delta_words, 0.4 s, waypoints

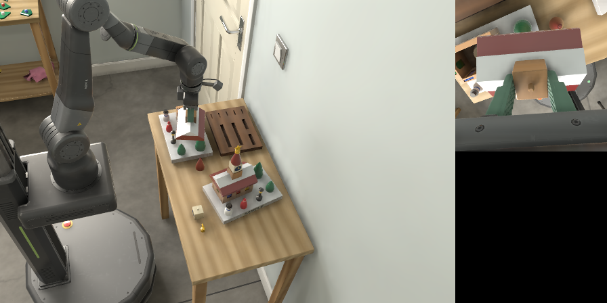R -49 1056 1031, -1 100 -1, 1 -1 -100, 37. Base. Camera 1273, 6 77 64, 100 -7 0

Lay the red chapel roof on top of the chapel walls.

R left 10 down 20 away 105 ccw 14 close 8 B500500500
